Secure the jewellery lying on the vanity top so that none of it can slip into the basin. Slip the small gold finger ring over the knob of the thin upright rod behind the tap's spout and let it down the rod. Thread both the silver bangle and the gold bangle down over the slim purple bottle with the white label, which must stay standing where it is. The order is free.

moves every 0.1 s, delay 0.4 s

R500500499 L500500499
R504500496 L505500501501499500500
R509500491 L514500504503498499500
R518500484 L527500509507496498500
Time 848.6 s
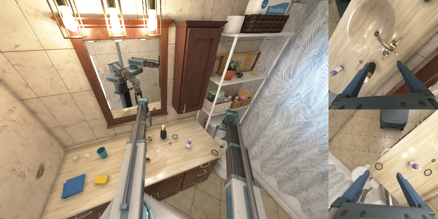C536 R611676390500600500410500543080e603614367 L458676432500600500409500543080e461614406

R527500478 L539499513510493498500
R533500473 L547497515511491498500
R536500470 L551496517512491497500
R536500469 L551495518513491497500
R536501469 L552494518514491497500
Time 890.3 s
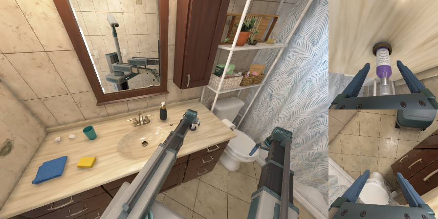C536 R661676350500600500410500543080e644614331 L564664423530581550414500552080e532614370

L495501493499498500500
L489503485498496500500
L478505475496494501500
L469507471495491502500
L459507479494490502493
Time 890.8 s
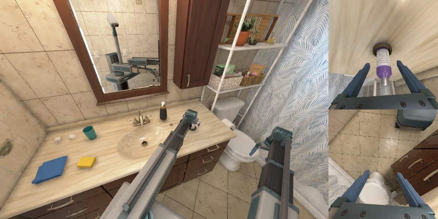C536 R661676350500600500410500543080e644614331 L563665422529582550414500551080e532614369

L453508493493489502500
L452508512493489503493
L456508526493489503500
L460507535493489503493
L462506536494489502500
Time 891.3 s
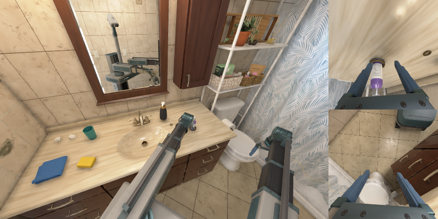C536 R661676350500600500410500543080e644614332 L546668412520587546407502537066e521614361

L464505533494490502493
L467505526495491502500
L474503517496493502497
L481502509498496501500
L489501504499498501500
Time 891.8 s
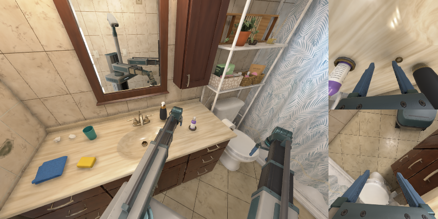C536 R661676350500600500410500543080e644614331 L524671428508592538402502518045e511614381

hold
L499500500
L499500499
hold
hold
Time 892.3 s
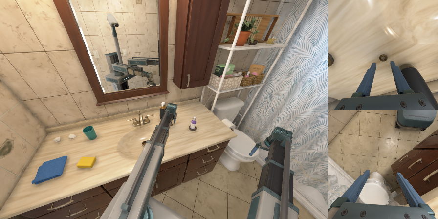C536 R661676350500600500410500543080e644614331 L516672434504594534401500510042e507614388

hold
L500501500
R500501499
R500502499 L500502500
R499503499 L500503499
R499503500 L500504499
R500504500 L499504499
R500504500 L499505500
R500505499 L500505500
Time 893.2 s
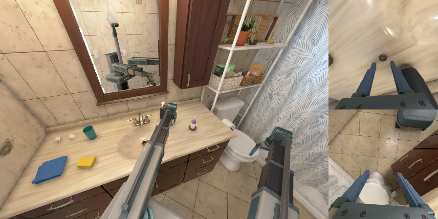C536 R661676350500600500410500543080e644614331 L516672434504594535401500510042e507614388

R499505499 L500505500
R500505499 L500505499
R500505500 L499505499
R500504500 L500505499
R499503500 L500504500
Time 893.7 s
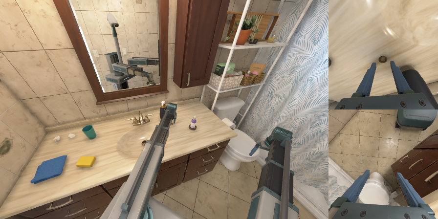C536 R661676350500600500410500543080e644614331 L516672434504594534401500510042e507614388

R499503499 L500503500
hold
hold
hold
L499501499500500500495
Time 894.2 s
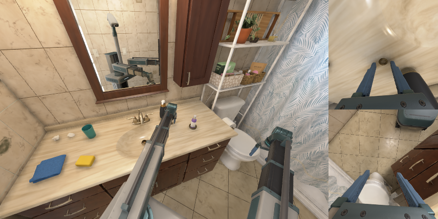C536 R661676350500600500410500543080e644614331 L516672434504594534401500510042e507614388

hold
hold
L500501500500500500495
L500501500500500500495
L500501500500500500495
L500500499500500500495
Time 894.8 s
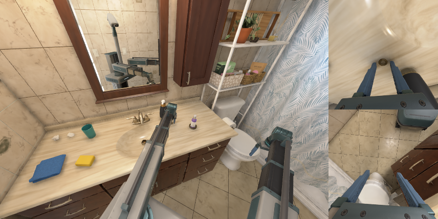C536 R661676350500600500410500543080e644614331 L516672434504594534401500511037e506614388

L500500499500500500495
L500500499500500500495
hold
L499500500500500500495
hold
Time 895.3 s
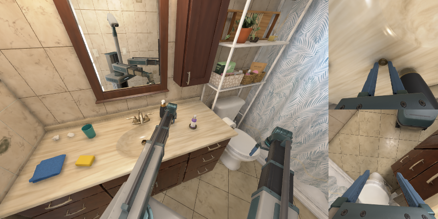C536 R661676350500600500410500543080e644614331 L516672434503594534401500510027e507614388

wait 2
R500500500 L500500499500500500495
R500497500e500497500 L500497499e500497500
R500491500e500491500 L500491499e500491500
R499484499e500483500 L500484500e500483500
R499478499e500480500 L500478500e500480499
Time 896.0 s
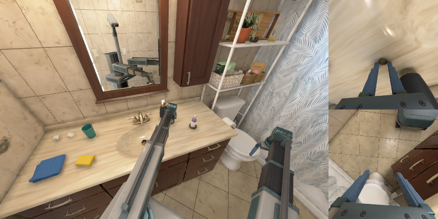C536 R661676350500600500410500543080e644614331 L516672434503594534401500510025e507614388

R500473499e500477500 L500473499e499477497
R500471500e500477500 L499471499e499477495
R500471500e500477500 L499471499e499477497
R499471500e500477500 L499472500e500477498
R500471499e500477500 L500473500e500477500
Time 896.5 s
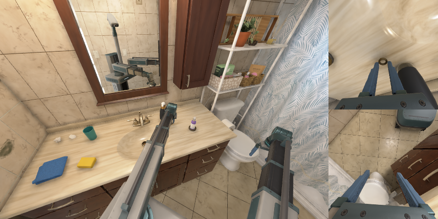C536 R661676350500600500410500543080e644614331 L516672434504594535401500511025e507614388

R500471499e500477500 L500472500e500477499
R500470499e500477500 L500472499e500477498
R499472500e500477500 L499473499e500477499
R499471500e500477500 L499472499e500477499
R500471499e500477500 L500473500e500477499
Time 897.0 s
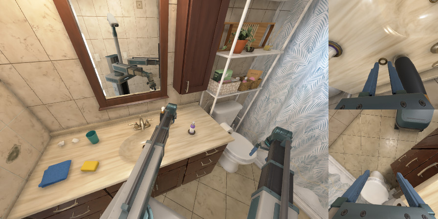C536 R661676350500600499410500543080e644614331 L516672434504593536401500510025e507614387

R500472499e500477500 L500473500e500477500
R500473499e500477500 L500475499e500477501
R499477500e500477500 L499479499e500477503
R499485500e500484500 L499485500e500484502
R500494500 L500494500
